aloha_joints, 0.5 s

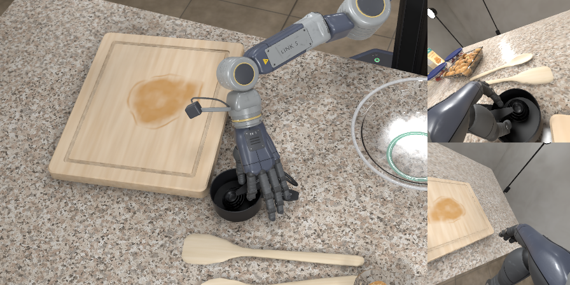R joints 7 100 -65 68 57 -97 53, 592 2 256, 0 0 -100, 100 0 0, 96, tips 15 -12 123, 21 106 124, 4 106 125, -13 107 122, -28 104 102. L joints 29 82 -64 18 24 -76 85, 673 546 46, 14 6 -99, 0 -100 -6, 65, tips 20 -24 125, 21 -68 126, 4 -139 114, -16 -134 108, -36 -120 90. Torso joints 548. Camera 905 1315 1264, -14 -59 -80, -93 36 -11
[0.511, 1.433, -1.124, 0.323, 0.421, -1.320, 1.483, 0.67, 0.020, -0.024, 0.125, 0.021, -0.068, 0.126, 0.004, -0.139, 0.114, -0.016, -0.134, 0.108, -0.036, -0.120, 0.090, 0.114, 1.748, -1.127, 1.180, 0.998, -1.697, 0.929, 1.00, 0.015, -0.012, 0.123, 0.021, 0.106, 0.124, 0.004, 0.106, 0.125, -0.013, 0.107, 0.122, -0.028, 0.104, 0.102, 0.548]

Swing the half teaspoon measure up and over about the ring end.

[0.492, 1.446, -1.118, 0.282, 0.427, -1.314, 1.473, 0.57, 0.021, -0.033, 0.124, 0.022, -0.065, 0.126, 0.004, -0.139, 0.114, -0.016, -0.134, 0.108, -0.036, -0.120, 0.090, 0.114, 1.747, -1.127, 1.180, 0.998, -1.697, 0.929, 1.00, 0.015, -0.012, 0.123, 0.021, 0.106, 0.124, 0.004, 0.106, 0.125, -0.013, 0.107, 0.122, -0.028, 0.104, 0.102, 0.548]
